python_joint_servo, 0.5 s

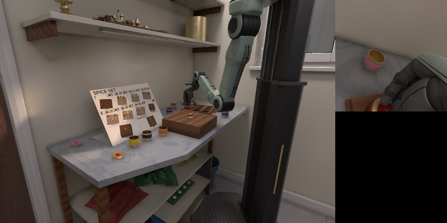R joints 70 10 110 4 -82 -2, 304 -494 76, 4 0 -100, 41 -91 1, 6, tips 19 41 149, 31 66 150, 8 66 150, -14 51 67. Torso joints 666. Base. Camera 383 941 402, 6 -96 -27, -100 -6 0
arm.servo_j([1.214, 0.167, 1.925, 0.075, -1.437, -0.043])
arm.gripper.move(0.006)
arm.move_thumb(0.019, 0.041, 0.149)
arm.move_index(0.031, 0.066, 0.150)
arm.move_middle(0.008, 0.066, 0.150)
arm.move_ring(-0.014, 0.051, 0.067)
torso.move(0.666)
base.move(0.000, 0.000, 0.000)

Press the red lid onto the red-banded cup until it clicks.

arm.servo_j([1.196, 0.171, 1.923, 0.038, -1.452, -0.043])
arm.gripper.move(0.007)
arm.move_thumb(0.019, 0.040, 0.149)
arm.move_index(0.031, 0.067, 0.149)
arm.move_middle(0.007, 0.067, 0.150)
arm.move_ring(-0.014, 0.051, 0.068)
torso.move(0.665)
